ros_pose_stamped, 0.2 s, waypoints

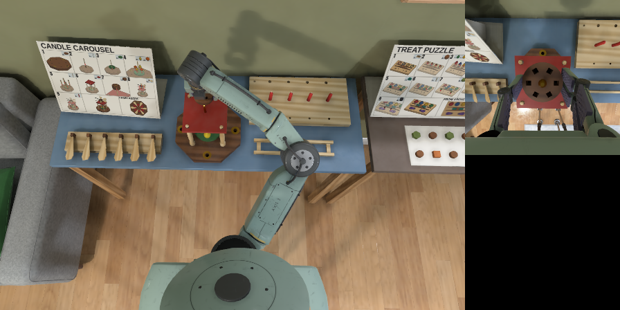R 755 114 282, 27 0 -96, 1 -100 0, 66. Base. Camera 202 3 1236, 33 1 -94, 2 -100 0
pose: {position: {x: 0.7549, y: 0.1140, z: 0.2824}, orientation: {x: -0.990, y: -0.003, z: -0.138, w: 0.002}}
gripper: {position: 0.0663}
base: {forward: 0.0000, left: 0.0000, turn_left: 0.000}

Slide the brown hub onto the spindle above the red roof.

pose: {position: {x: 0.7349, y: 0.1136, z: 0.2784}, orientation: {x: -0.992, y: -0.001, z: -0.129, w: 0.002}}
gripper: {position: 0.0573}
base: {forward: 0.0000, left: 0.0002, turn_left: 0.000}
